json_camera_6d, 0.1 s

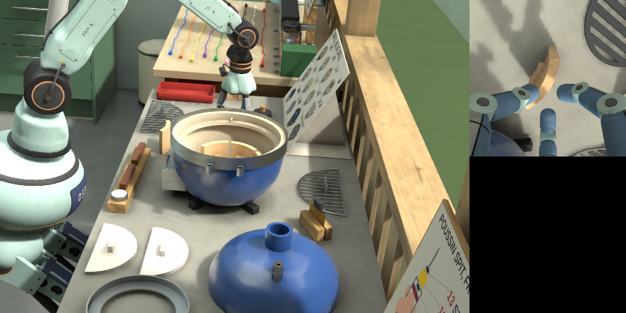R 5 -104 1951, -6 89 46, 100 4 5, 22, tips 0 -19 147, 17 10 147, -16 10 146. Base. Camera 901, 6 -89 -46
{"arm": {"position": [0.005, -0.104, 1.951], "rotation": [-0.024, -0.462, 0.886, 0.998, 0.041, 0.048], "gripper": 0.022, "thumb": [0.000, -0.019, 0.147], "index": [0.017, 0.010, 0.147], "middle": [-0.016, 0.010, 0.146]}, "base": [0.000, 0.000, 0.000]}

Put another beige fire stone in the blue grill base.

{"arm": {"position": [0.005, -0.096, 1.955], "rotation": [-0.024, -0.463, 0.886, 0.998, 0.041, 0.048], "gripper": 0.024, "thumb": [0.000, -0.021, 0.146], "index": [0.018, 0.011, 0.147], "middle": [-0.018, 0.011, 0.146]}, "base": [0.000, 0.000, 0.000]}
